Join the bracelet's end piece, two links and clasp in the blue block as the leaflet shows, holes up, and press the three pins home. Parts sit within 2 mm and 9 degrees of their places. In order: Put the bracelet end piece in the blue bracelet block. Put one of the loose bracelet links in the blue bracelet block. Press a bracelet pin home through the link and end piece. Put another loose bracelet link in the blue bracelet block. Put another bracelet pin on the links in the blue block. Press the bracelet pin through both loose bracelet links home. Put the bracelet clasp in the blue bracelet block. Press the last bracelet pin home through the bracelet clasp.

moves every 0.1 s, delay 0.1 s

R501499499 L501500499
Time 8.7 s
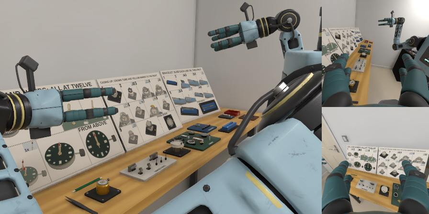C513 R543502491407529521524509597112t519434631i519566631m481566631r481434631e616558472 L463535391557507582581479445112t519566631i519434631m481434631r481566631e485565302

B501496502
B503485508
R501500500 L501499500 B507471516
B510459524
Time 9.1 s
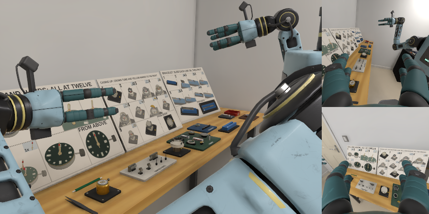C513 R541501494406529519522508597112t519434631i519566631m481566631r481434631e615558479 L464535392555506583582479447112t519566631i519434631m481434631r481566631e488565306

B513450529
B514445531
B514445530
B512450528
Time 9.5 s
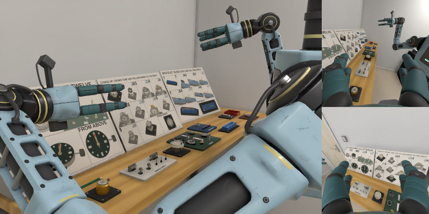C513 R533502515405529511514509599112t519434631i519566631m481566631r481434631e609558503 L465535406548507587586479454112t519566631i519434631m481434631r481566631e496565320

B510460523
B507473516
B503487507
hold
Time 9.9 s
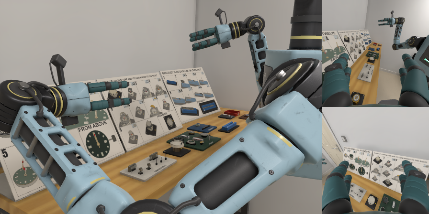C513 R528502525405529506509509599112t519434631i519566631m481566631r481434631e604558517 L466535413544507590589479459112t519566631i519434631m481434631r481566631e501566328

hold
hold
hold
hold
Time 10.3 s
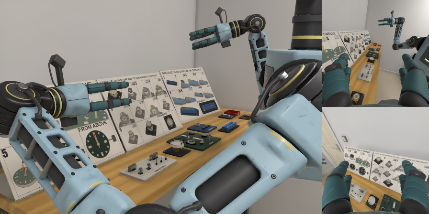C513 R528501524405529506509509599112t519434631i519566631m481566631r481434631e604558517 L466535412544507590588479458112t519566631i519434631m481434631r481566631e501565328

hold
hold
hold
hold
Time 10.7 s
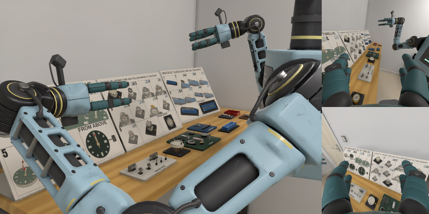C513 R528502524405529506509509599112t519434631i519566631m481566631r481434631e604558517 L466535412544507590588479458112t519566631i519434631m481434631r481566631e501565328

Re492502501
Re485504502
R500500499t500508500i500492500m500492500r500508500e482505502 L500499498
R499501498498500499500t500512500i500488500m500488500r500512500 L497500493500498500500
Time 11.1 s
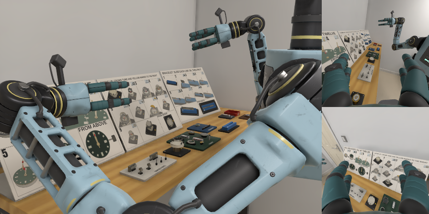C513 R528502524405529506509509599112t519436631i519564631m481564631r481436631e600559517 L466535412544507590588479459112t519566631i519434631m481434631r481566631e501565328

R497503496495499498500t500511500i500489500m500489500r500511500 L493499486500496500500
R494506494489498497500t500511499i500489499m500489499r500511499 L486500475500493500500
R490509492484498496500t500511500i500489500m500489500r500511500 L480499465500490500500
R487512491480497494500t500511500i500489500m500489500r500511500 L475500457500487500500
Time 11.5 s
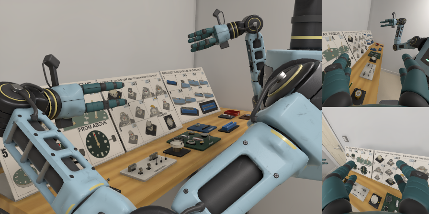C513 R526504523406533501508519598082t519451631i519550631m481550631r481450631e599559517 L461535406537507593591479465112t519566631i519434631m481434631r481566631e502565324

R485514489478497493500t500512500i500488500m500488500r500512500 L475500455500487500500
R485515489478497493500t500512500i500489500m500489500r500511500 L479500458500488500500
R485516488478497492500t500512500i500489500m500489500r500511500 L484499466500490500500
R485516488478497492500t500512500i500488500m500488500r500512500 L489499476500493500500
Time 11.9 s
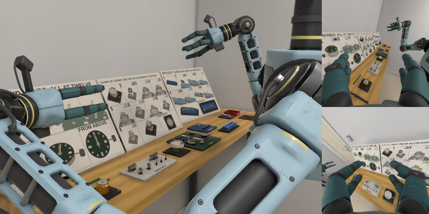C513 R521509519409539490507540591058t519464631i519539631m481539631r481461631e599558518 L454535392524507597595478478112t519566631i519434631m481434631r481566631e505565317

R484517488478497491500t500512500i500488500m500488500r500512500 L493499485500496500500
R484517487478497491500t500512500i500488500m500488500r500512500
R483517486478497491500t500512500i500487500m500487500r500513500 L499500497500499500500
R483517485478497490500t500506500i500488500m500488500r500512500
